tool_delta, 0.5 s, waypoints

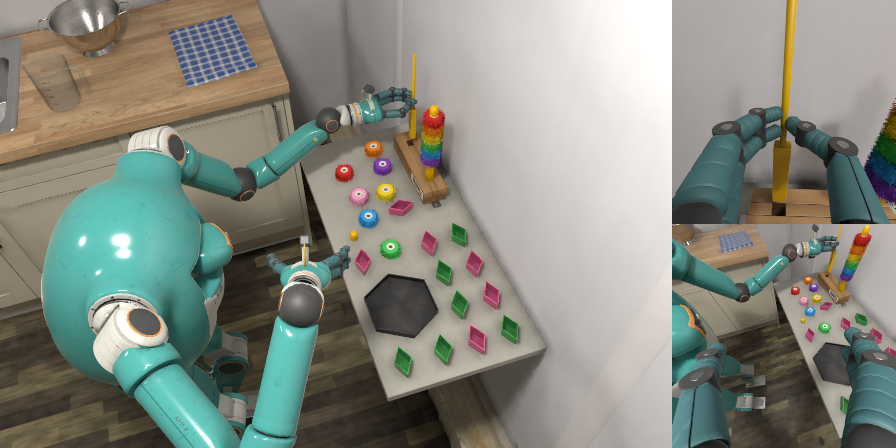R -121 990 699, -3 58 81, 100 2 2, 126, tips 0 -75 146, 12 74 147, -12 74 147. L 128 1134 1320, 96 0 29, 29 0 -96, 1, tips 0 10 145, 12 -9 147, -12 -9 146. Base. Camera 1349, -5 78 62, 100 7 0

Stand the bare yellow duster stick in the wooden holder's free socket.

R500500500 L491500500502500500499t500483491i500514493m500514493 B500500500
